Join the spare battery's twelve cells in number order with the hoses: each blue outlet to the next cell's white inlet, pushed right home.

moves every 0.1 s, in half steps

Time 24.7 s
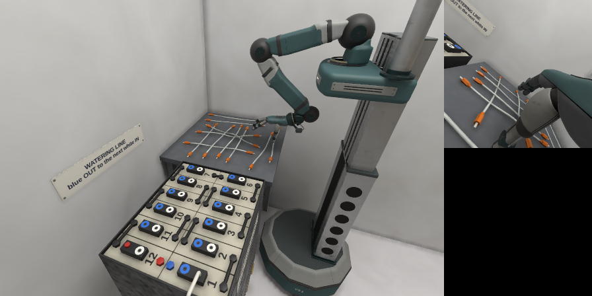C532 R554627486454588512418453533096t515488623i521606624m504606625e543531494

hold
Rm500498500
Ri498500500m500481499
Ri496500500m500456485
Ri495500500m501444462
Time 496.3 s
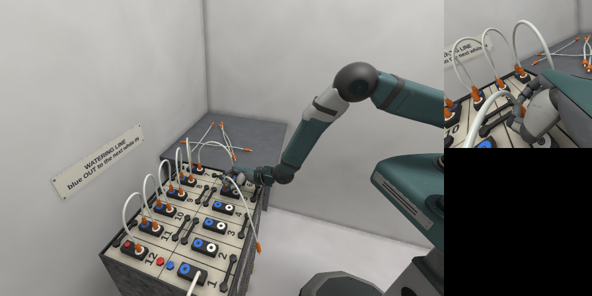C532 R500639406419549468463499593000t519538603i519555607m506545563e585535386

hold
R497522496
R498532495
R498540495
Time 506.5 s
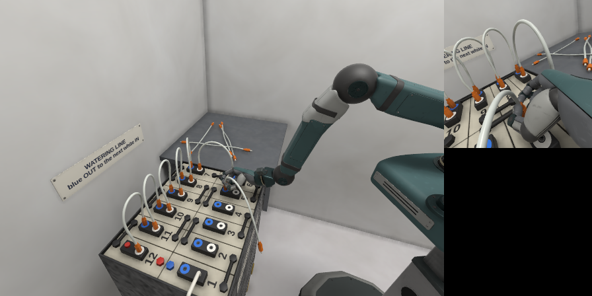C532 R500640405418548468462498593000t519540603i519557606m506544565e584536386

hold
R500522496
R496510495t502521488i504478487m500501499
R496510495
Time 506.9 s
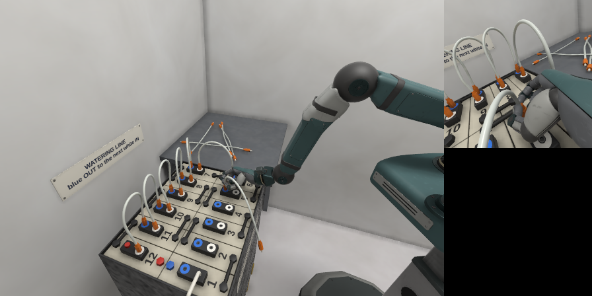C532 R500639405419549468462499593000t518540603i519557606m506545564e585535386

R496512495498500499500t503522487i505477486
R498520495
R498530495t503523486i505476484m500500499
R499538493
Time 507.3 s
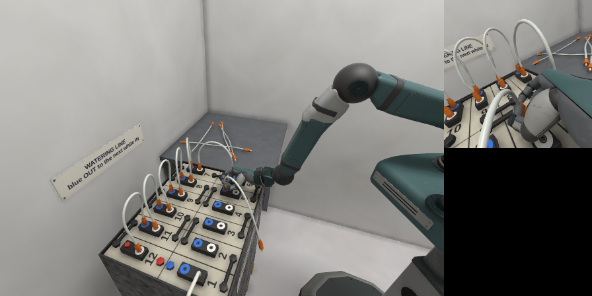C532 R500640405419548468462498593000t518540602i519557606m506545564e584535386

R502546492
Ri505476485
R504542493
hold
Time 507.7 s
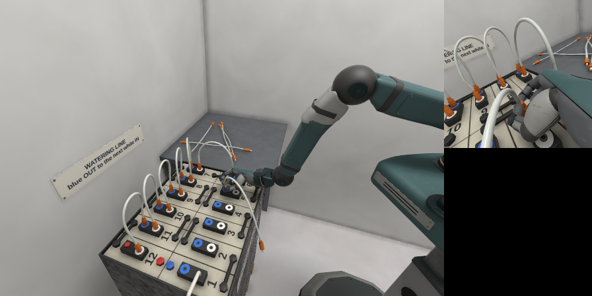C532 R500640405419548468462498592000t519540601i519557604m506545563e584537386

hold
R499524497
R496508503
R496506503t503523488i505476486
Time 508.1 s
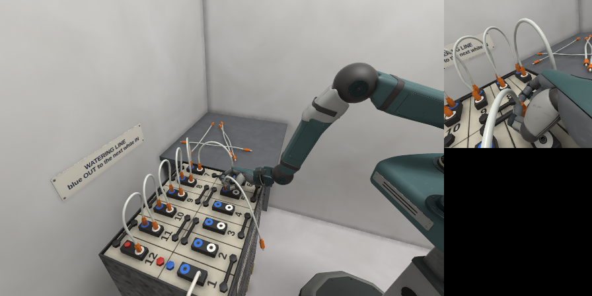C532 R500640405419550468462499593000t519540602i519557606m506545563e584535386

R496510500t503523487
R497520496
R497532494t503524485i505476484
R498540492
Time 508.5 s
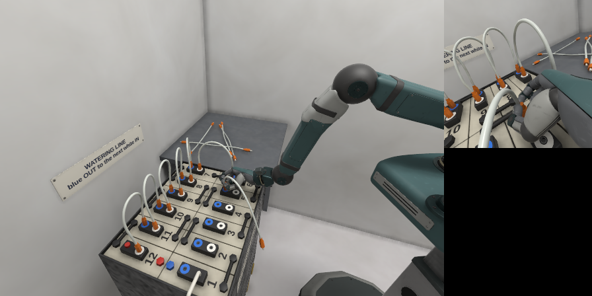C532 R500640405419549468462498593000t519540603i519556606m506545563e584536386

R500548491
Rt503523487
hold
R501544494
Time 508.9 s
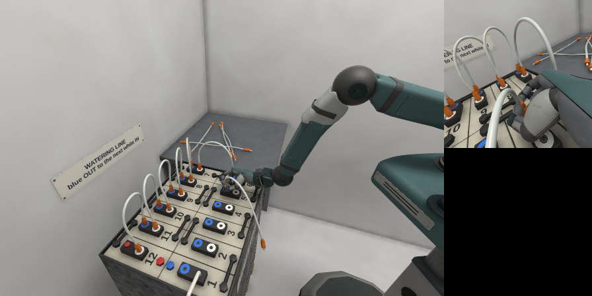C532 R500641405419548468462498593000t519540602i520556604m506545563e584537386

Ri504477487
R501540494
R500520496
R500500500
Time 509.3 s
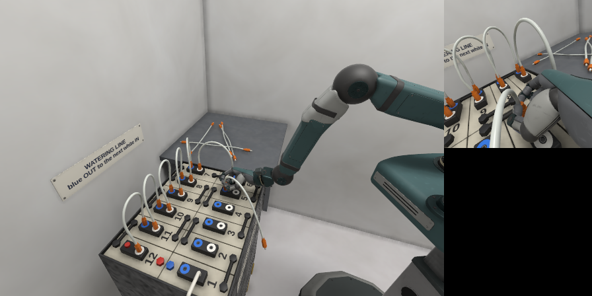C532 R500640405419550468462499593000t519540602i519556605m506545563e584536386

R498498499
Rt503524485i505477484
hold
hold
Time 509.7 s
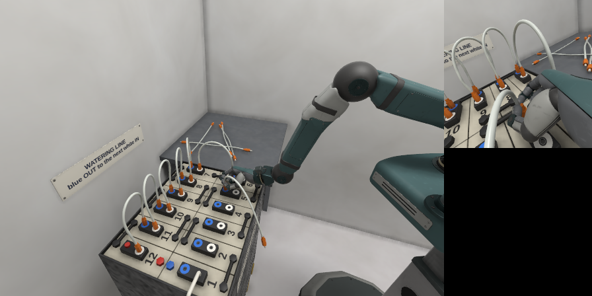C532 R500639405419549468463499593000t518540604i519556607m506545563e585534386

R499500502500500500500
hold
hold
hold
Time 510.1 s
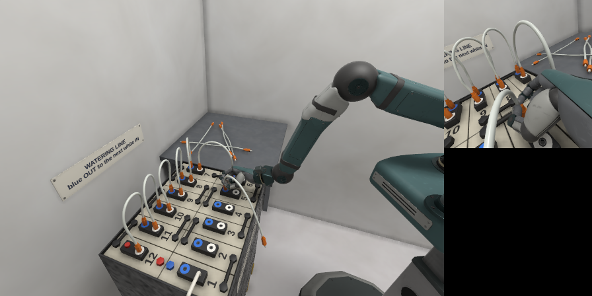C532 R500639406419549468463499593000t518540604i519556607m507545563e585534386

R500500500
hold
hold
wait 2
R499504497t502516490i504484489m500499502
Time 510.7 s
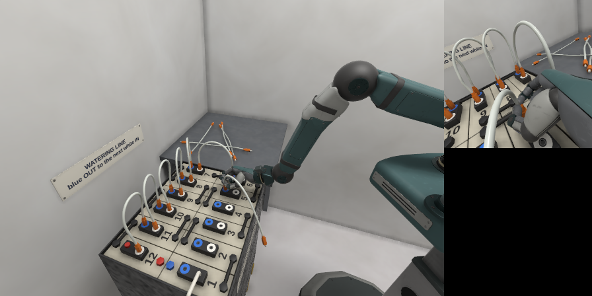C532 R500639406419549468463499593000t518540604i519556607m507545563e585534386

R497508496t500501500i500499497m500499507
R497508496t499488502i499511501m500500508
R497508496498500499500t499486502i498513501
Rt499485503i498513502m500501504
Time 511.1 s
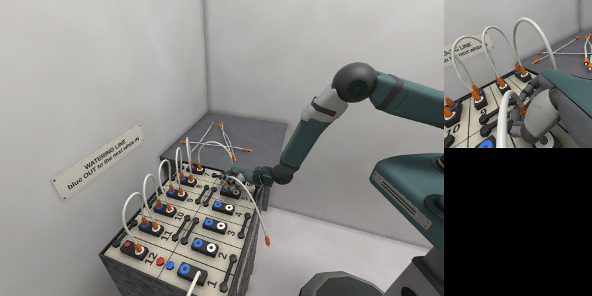C532 R499640405419549467463500593012t518529606i517566607m507544571e584535386

Rt499493501i499505501m500499504
Rt500499500
R500500500i500498500m499500503
R503496504m499500503
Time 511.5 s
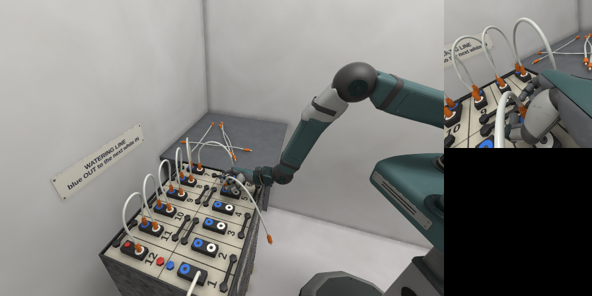C532 R500640405419549467463500593016t517526606i517568608m506543574e584535386

R508492507500502500500
R510488507m500500501
R511490506m500500499
R505494503
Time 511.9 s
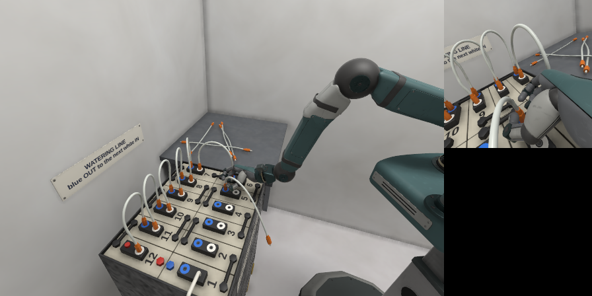C532 R502638406419549468464500593015t517526606i517568608m506543575e585532386

hold
hold
hold
hold
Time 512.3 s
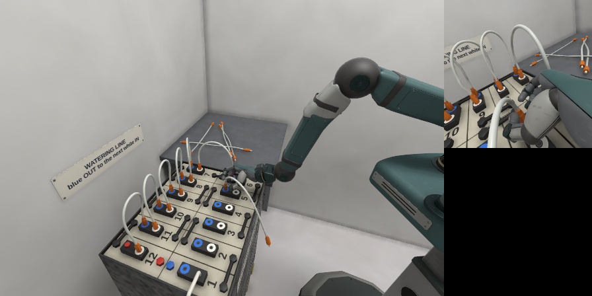C532 R501638407419549468464500593015t517526606i517568608m506543574e586532386

R502500501
R502502501500500500500
hold
hold
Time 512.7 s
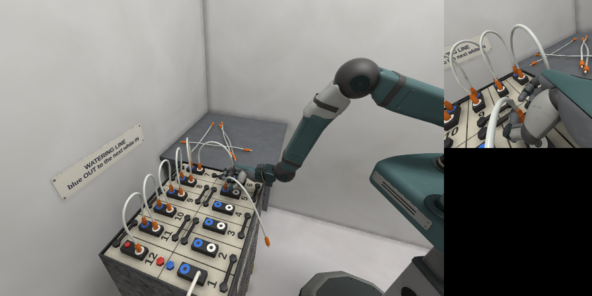C532 R502638407419549468464500593015t517526606i517568608m506543574e586532387

hold
hold
hold
R502500496t500505500i501495500
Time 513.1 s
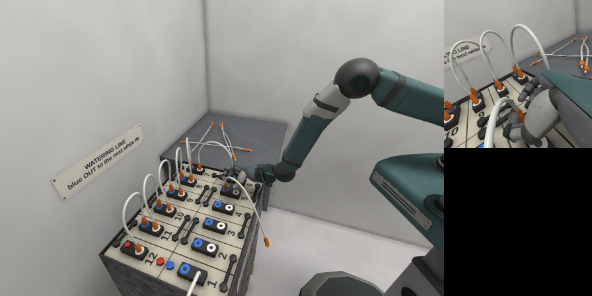C532 R502638407419549468464500593015t517526606i517568608m506543574e586532387

R502500492
Ri500495500
Ri500495500
R500500500500500500500t500501500i500495500
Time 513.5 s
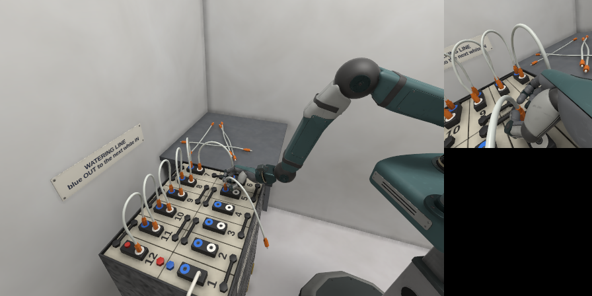C532 R502638406419549468463500593007t517531606i518562608m506543574e585532386

Rt500501500i501494499
Rt500503500i501494499
Rt500504500i501495500
Ri500499500
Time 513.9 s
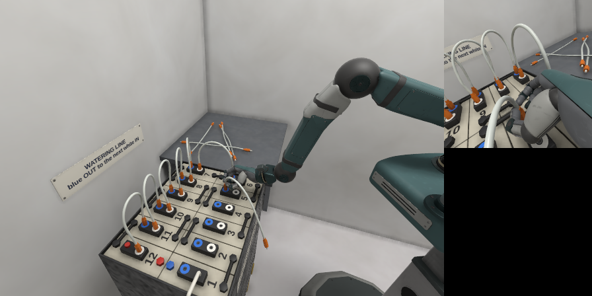C532 R502638406419549468463500593001t517534606i519557608m506543574e585532386

Rt500503500
Rt500503500
Rt500503500
Rt500503500
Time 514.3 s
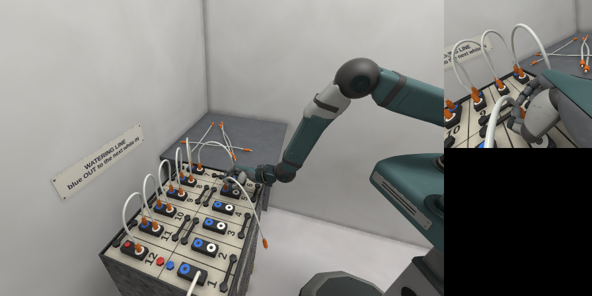C532 R502638406419549468463500593000t517537607i518558608m506543574e585532386

Rt500503500
Rt500499500
Rt501507495i502491495m500500498
Rt502514491i503484491m501500497
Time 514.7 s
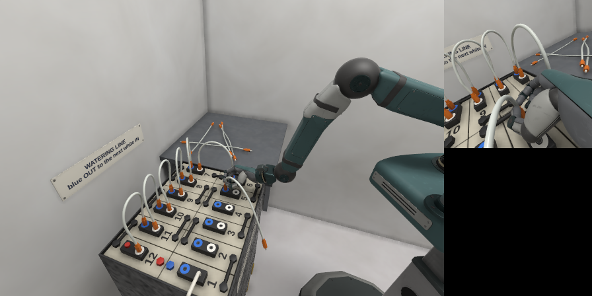C532 R502638406419549468463500593000t518538606i519557608m506543573e585532386

R497500501t503520487i504480486
R496500500t503520487i504480486m500500497
Rt502520487m500500497
Rt503522485i505479484m500500497
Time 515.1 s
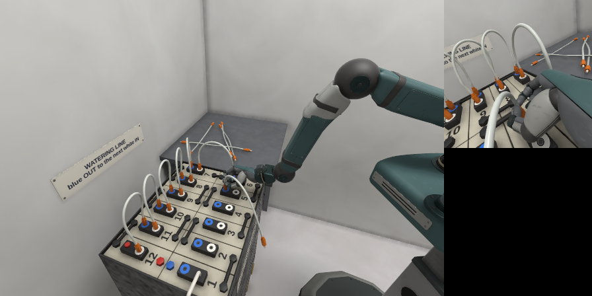C532 R501638406419549468463500593000t518539606i519556608m506543569e585533386

R501504498t503524482i505477482m500500497
R501510498m500500497
R502516496m500500497
R502522496i505476482m500500497
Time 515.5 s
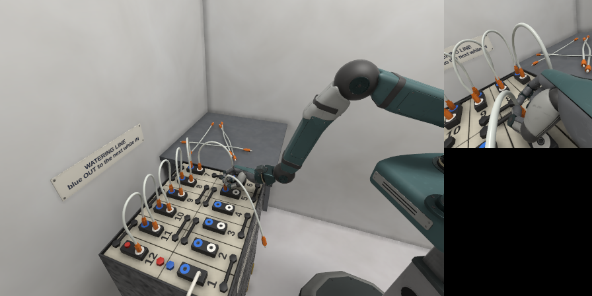C532 R501638406419549468463499593000t518539605i519556607m506543566e585533386

R503528495m500500497
R503532495499500497500m500501498
R504536493
R506540494t503523484i505476483m500501499
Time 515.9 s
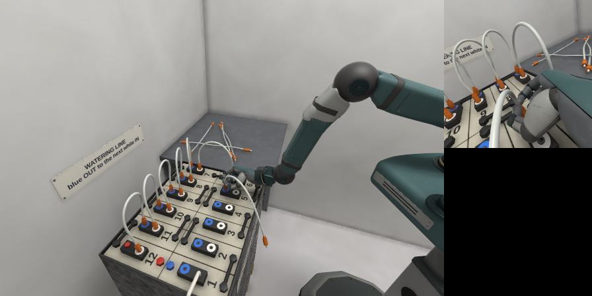C532 R501639406418548468463498593000t519539604i519556606m506544563e585535386

Rm500501499
R506538494
hold
R506538494497500496500t503523485
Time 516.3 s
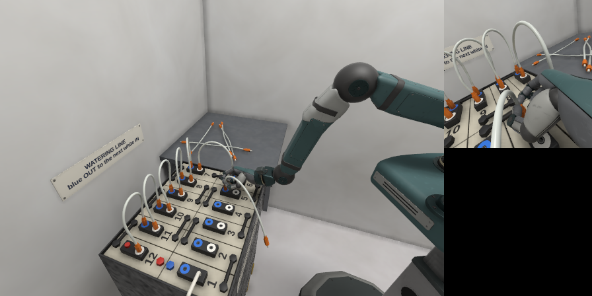C532 R501639405419548468463498593000t519539603i519556606m506545563e584535386

R506534494
R505522496
R502512496
R499510497
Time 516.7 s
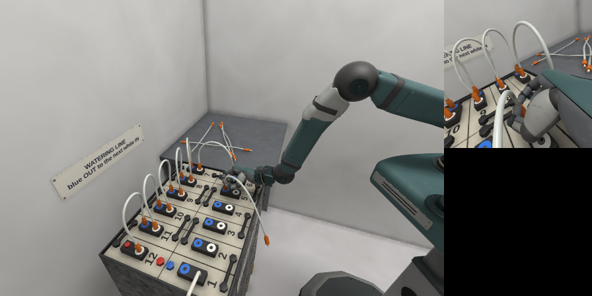C532 R501639406419549468463499593000t519539604i519556606m506545563e585534386

R500514496
R500522496
R501530494
R502538492
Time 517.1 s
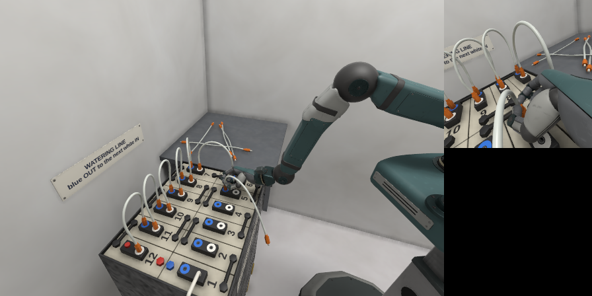C532 R501639405419548468463499593000t519539603i519556606m506545563e585535386

R502544492
R504542493i505476485
Rt503523486
Ri505477486
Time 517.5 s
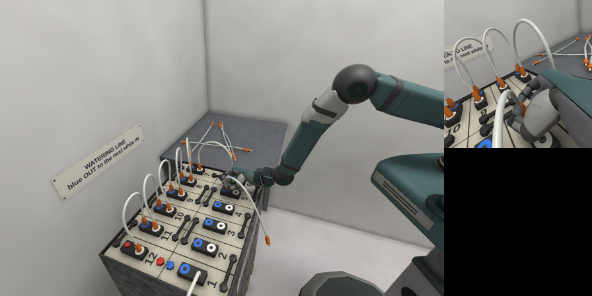C532 R500640405419548468462498593000t519539602i519556605m506545563e584536386

hold
hold
R503526495
R499512497
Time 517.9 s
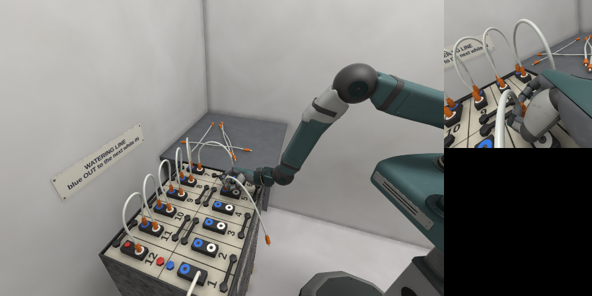C532 R500640405419549468462499593000t519539603i519556605m506545563e584536386

R499510497
R499512497
R498522495498500499500
R498530495
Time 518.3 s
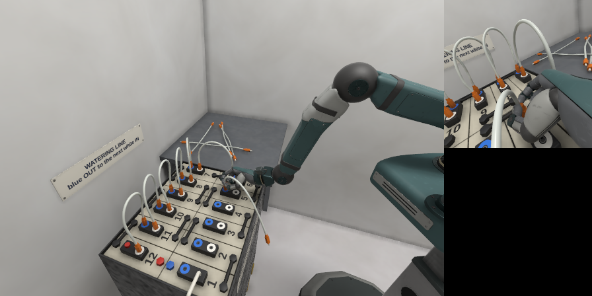C532 R500640405419549468462499593000t519539603i519556605m506545563e584535386

R501540494
R502546492
R502546492
R504544493t503522488
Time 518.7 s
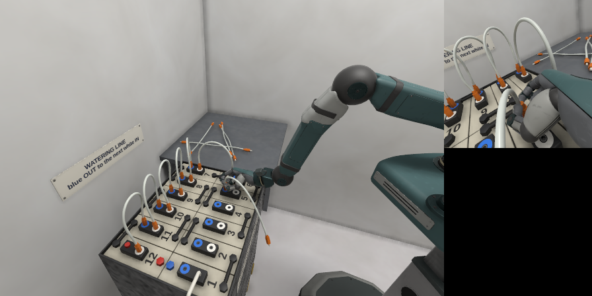C532 R500640405419548468462498592000t519540601i519556604m506545563e584537386

hold
hold
R501526498
R496510503
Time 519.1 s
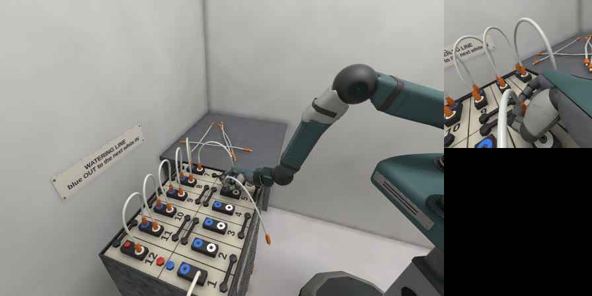C532 R500640405419550468462499593000t519539602i519556604m506545563e584536386

R496508503
R496512500
R496522498t503523486
R498532495
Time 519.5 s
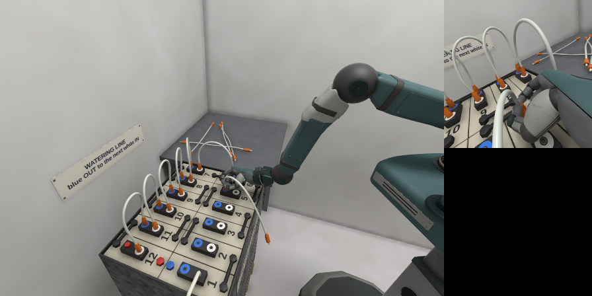C532 R500640405419549468462499593000t519539603i519555605m506545563e584535386

R499542493
R499550493
R501548494
Rt502523488
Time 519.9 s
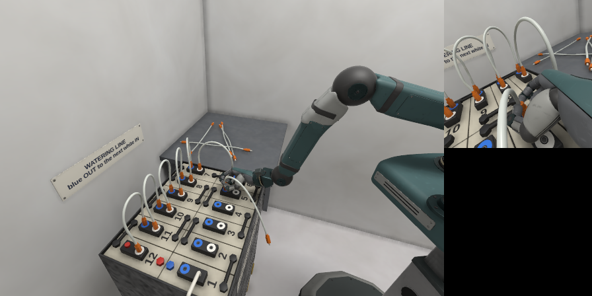C532 R499641405419548468462498593000t520539601i519555603m506545563e584537386

Rt502523489i504478489
hold
R501542494
R500522496
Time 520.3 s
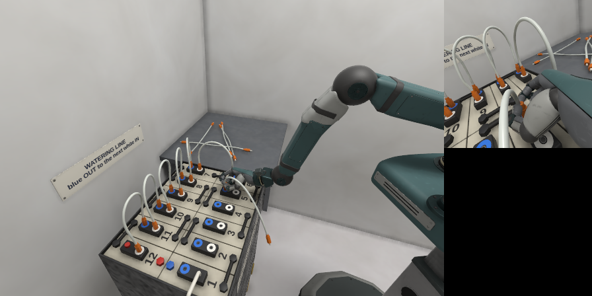C532 R500641405419549468462498593000t520539602i520555604m506545563e584537386

R498502499
R496502500t502523487i504478487
R496504498i505478485
Rt503525484
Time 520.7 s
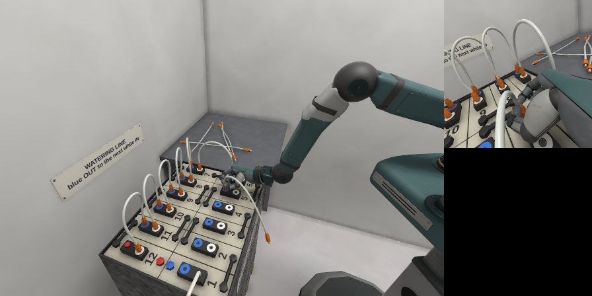C532 R500639406419550468463499593000t519538604i519555606m506545563e585534386

hold
R499500502500500500500
hold
hold
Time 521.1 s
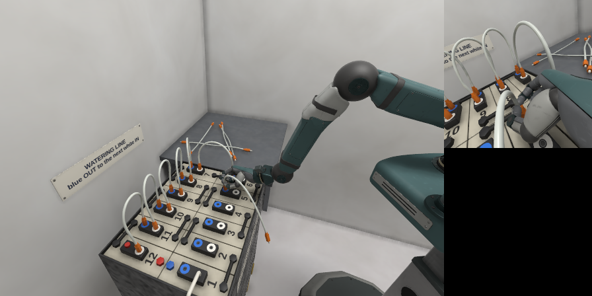C532 R500639406419550468463499593000t519538604i519555606m506545563e585534386

R498506499
Rt503524484
R496508498t502519488i504483488m500500502
R496510495t500505498i501497496m500499506
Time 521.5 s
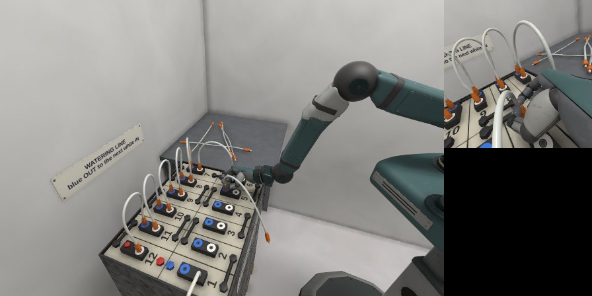C532 R500639406419549468463499593000t519538604i519555606m506545563e585534386

R496512495498500499500t498491502i498510501m500499510
Rt498488503i498513502
Rt498486504i498514503
Rt499492501i499507501m500500503
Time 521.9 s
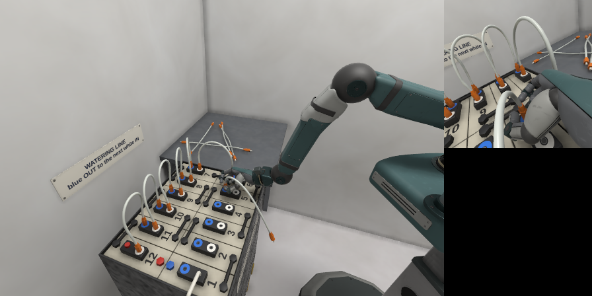C532 R499640405419550467463500593015t517526607i517568608m507544572e584535386

Rt500498500i500502500
Rm499500503
R504496502i500499500m499500504
R507492504
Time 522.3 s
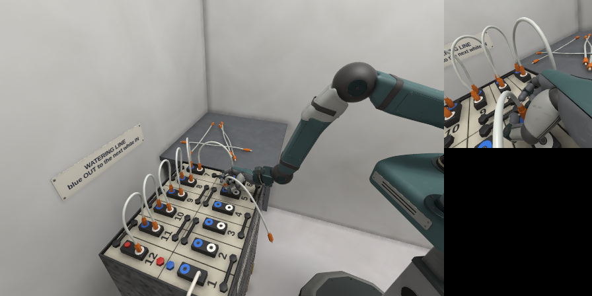C532 R500640406419550468463500593015t517526607i517569608m506543575e585535386

R510488507500502500500
R511488506m500500499
R509492505
hold
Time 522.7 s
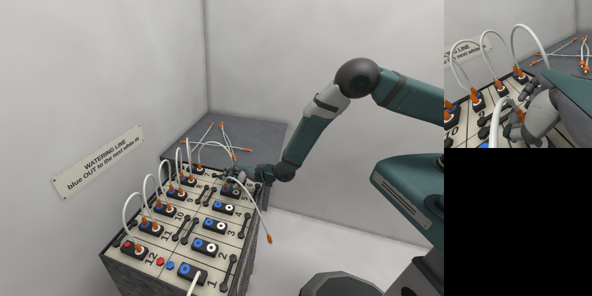C532 R502638407419550468464500593015t517526607i517568608m506543575e585532387

hold
hold
hold
hold
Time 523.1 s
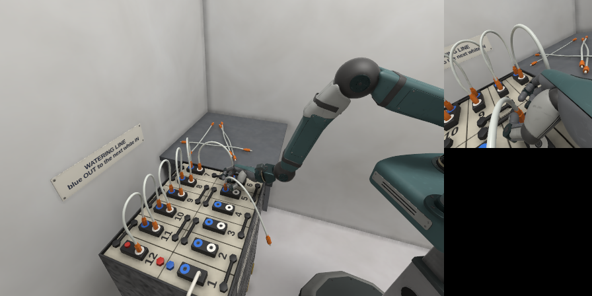C532 R502638407419550468464500593015t517526607i517568608m506543574e586532387

R502500496t500505500i500495500
R504502493
Ri501495500
R502500496i501494500
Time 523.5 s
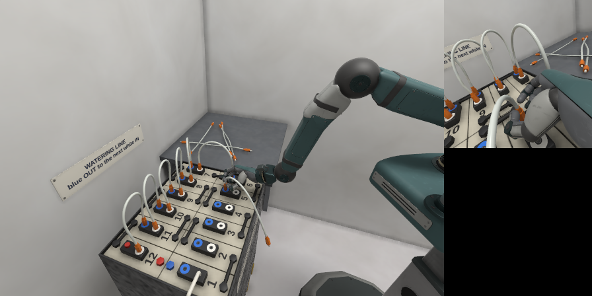C532 R502638406419550468463500593008t517531607i518564608m506543574e585532386

hold
Rt500501500i500494500
Rt500502500i500494500
Rt500503500i500494500
